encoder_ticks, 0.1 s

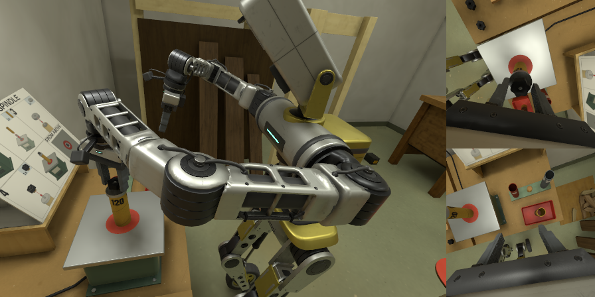R joints 106 63 -82 123 -86 97 64, 396 -242 361, 28 -1 -96, -6 -100 0, 72. L joints 98 4 -88 61 -85 96 115, 516 -9 304, 0 0 -100, 84 -54 0, 46. Torso joints 425. Base. Camera 375 458 695, -23 -82 -52, -97 21 10
3253,2764,1118,3451,1068,3156,2776,72,3162,2091,1049,2742,1086,3141,3355,46,425,0,0,2048

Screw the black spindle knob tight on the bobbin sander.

3253,2764,1118,3451,1068,3156,2776,72,3166,2090,1041,2741,1093,3138,3655,46,425,0,0,2048
